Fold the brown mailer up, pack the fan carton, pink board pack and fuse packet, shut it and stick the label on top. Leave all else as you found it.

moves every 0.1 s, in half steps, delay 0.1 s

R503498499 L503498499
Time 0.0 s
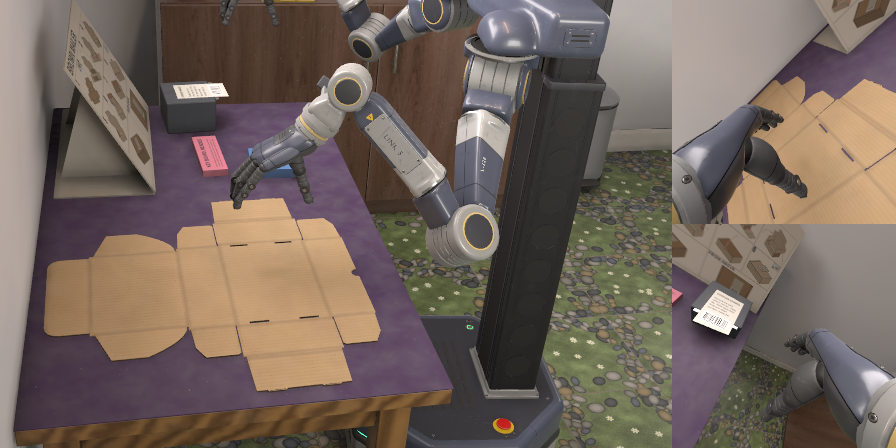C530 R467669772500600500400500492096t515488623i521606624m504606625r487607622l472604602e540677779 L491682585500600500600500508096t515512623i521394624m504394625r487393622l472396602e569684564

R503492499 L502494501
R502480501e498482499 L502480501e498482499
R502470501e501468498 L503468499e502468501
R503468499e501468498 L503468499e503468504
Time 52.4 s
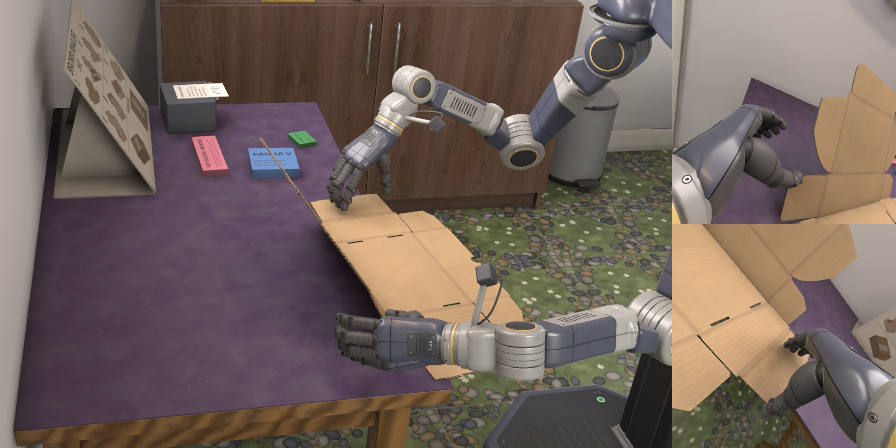C530 R534711641500600500422500438096t515490624i521603625m504603625r487604622l472603603e616696683 L530697523453537580588513546070t515496625i521410625m504411625r487410621l473408608e644699529

Le487502522
Le485500521
R504492503t500508500i500493500m500494500r500494500l500496502 L506494501t500495500i500506500m500506500r500506500l500506501
R512476513t500514500i500486500m500488500r500488500l500491504 L523478499498500500500t500489500i500512500m500512500r500512500l500512501
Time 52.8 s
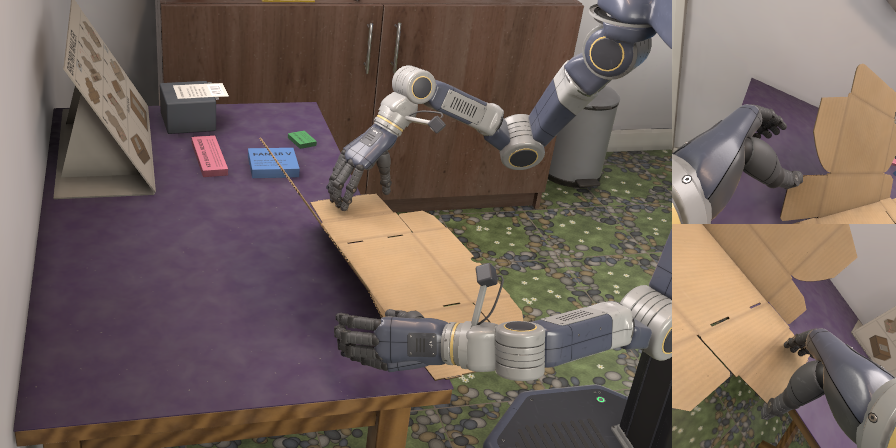C530 R534711641500600500422500438096t515490624i521603625m504603625r487604622l472603603e616696683 L530697522453537580588513546070t515496625i521410625m504411625r487410621l473408608e641699534

R519462518497502504500t500513500i500488500m500488500r500488500l500492504 L538466496494498501500t500489500i500512500m500512500r500512500l500511500e512508511
R525464516493508513500t500512500i500488500m500488500r500488500l500499501 L548472504481500502500t500490500i500512500m500512500r500512500
R529476510487514522500t500513500i500487500m500488500r500488500l500495502 L554486513469502502500t500490500i500505500m500506500r500505500l499508499
R531486507484516525500t500512500i500488500m500488500r500488500l500489502 L558496516465502501500t500491500i500505500m500506500r500505500l499504500
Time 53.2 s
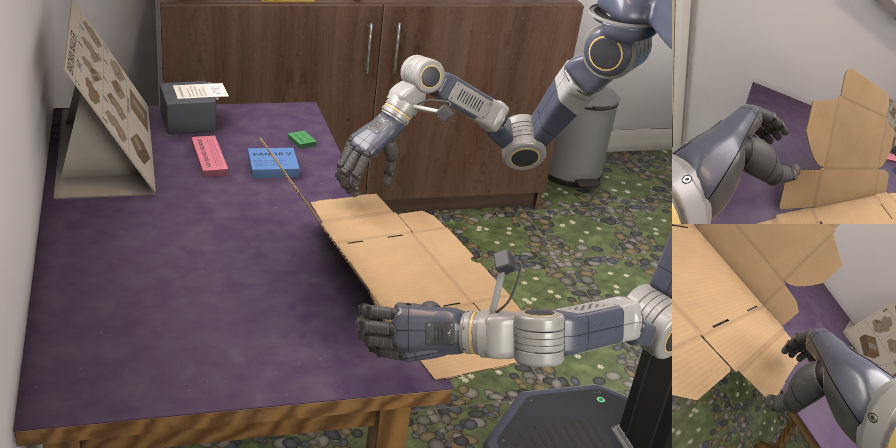C530 R537705644495600497420495440068t515506624i521588625m504590625r487590622l472595607e619697683 L537692522452542577588516545045t515485625i521424626m504425626r487424622l473422609e644701536

R532490505484516525500t500511500i500488500m500488500r500488500l500488502 L559502519465502501500t500498499i500503499m500502499r500504500l500505500
R532490503484518527500t500509500i500495500m500488500r500488500l500489500 L561506521465500501500t500500499i500501500m500501500r500501500l500501500
R533490501484518527500t500507500i500495500m500495500r500495500l500489500 L561506521465500501500t500495499i500502500m500502500r500501500l500502500
R533492501484516525500t500502500i500496500m500496500r500496500l500491500 L561506523465502503500t501484497i500507499m500504499r500501500
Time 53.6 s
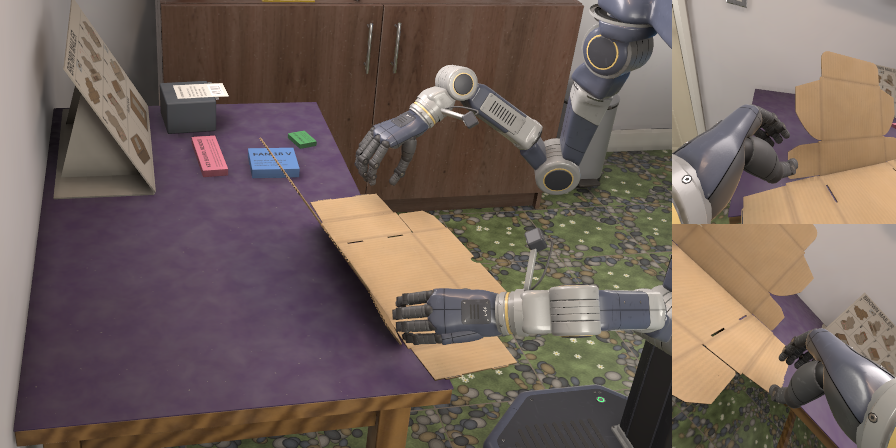C530 R543702645475596487417472452038t515520624i521573625m504574625r487574622l472581610e638705671 L549693526452561563588528539034t515478624i521429625m504430625r488429621l472427609e654705542

R528498502487514524500t500499500i500499500m499500500l500495500 L559506523465502503500t500501501i500501500m500501500r500501500
R518506502490512520500t500507498i500496499m500497499 L559506521465502501500t500504501i500499500
R511518498493510513500t500499500i500499500m499500500l500499500 L561506521465502501500
R502530498t500507499i500496500m500498500 L561508523465502501500
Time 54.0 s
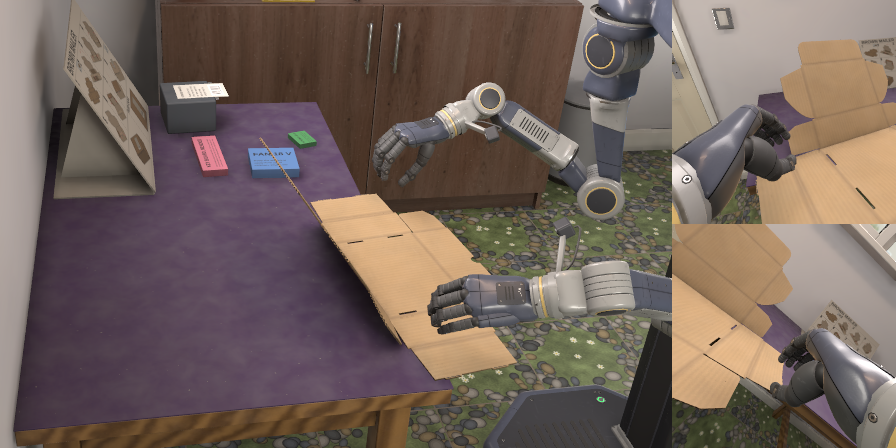C530 R547701644456588482419452465031t515524624i521570625m504570625r487570622l472572609e655707651 L562695530451575545587539529028t515474624i521431625m504431625r488430621l472428609e665707551

R496540497t500497501i500501501m500500501 L561508523465502501500
R493544496t500499500 L561506523465502501500
R493540496t500497501 L559508523463500500500
R496520499500500502500 L559510523463500500500
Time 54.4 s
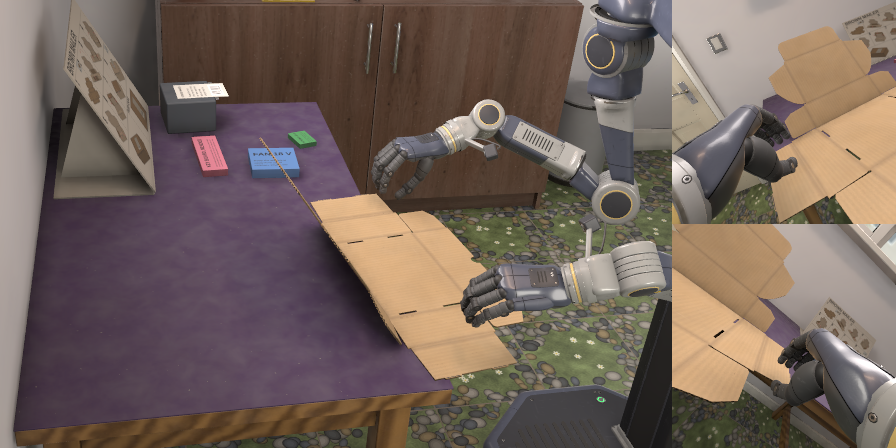C530 R547709644454587482419451468029t515525624i521569626m504570626r487570622l472572610e659705645 L576697534451584524587546517030t515476624i521431625m504431625r488430621l472428609e678706562

R500504500 L555512522467502501500
L543518517473502501500
L529526510480500500500
L511534504
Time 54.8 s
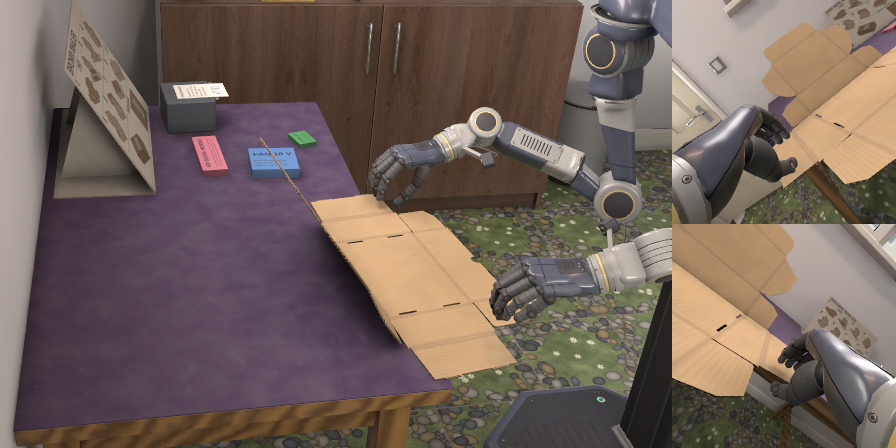C530 R546712644453586482420450468031t515524625i521569626m504570626r487570622l472572610e660705645 L587700537450587502587550505030t515476624i521431625m504431625r488430621l472428609e693700573

L500542500498500502500
L493546496
L493540496e499500504
L496522497e495500505
